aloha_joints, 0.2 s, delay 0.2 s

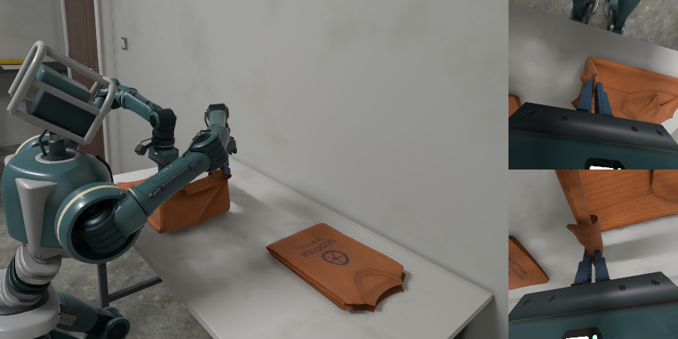R joints 114 1 -102 57 -72 89 -127, 561 10 985, 17 -1 -99, 0 100 -1, 8. L joints 127 18 -97 109 124 -84 87, 325 10 983, 0 0 -100, 1 100 0, 7. Torso joints 259. Base. Camera -208 -992 1491, 63 69 -37, 76 -65 8
[2.212, 0.321, -1.695, 1.911, 2.170, -1.465, 1.511, 0.06, 1.996, 0.023, -1.784, 0.988, -1.255, 1.553, -2.211, 0.07, 0.259, 0.000, 0.000, 0.000]

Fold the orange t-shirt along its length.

[2.212, 0.320, -1.695, 1.909, 2.170, -1.465, 1.509, 0.06, 1.995, 0.022, -1.784, 0.985, -1.255, 1.553, -2.213, 0.06, 0.259, 0.001, 0.062, 0.000]
